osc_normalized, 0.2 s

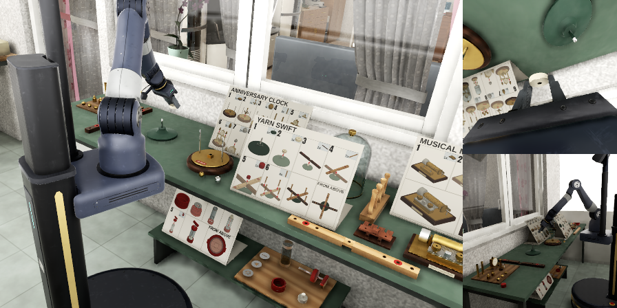R 477 376 927, 59 10 -80, -19 98 -1, 36. Base. Camera -410 -1077 1529, 58 68 -44, 78 -62 6

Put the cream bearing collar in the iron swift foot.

[0.000, 0.000, 0.000, 0.000, 0.000, 0.000, 0.52, -0.083, 0.298, -0.001]
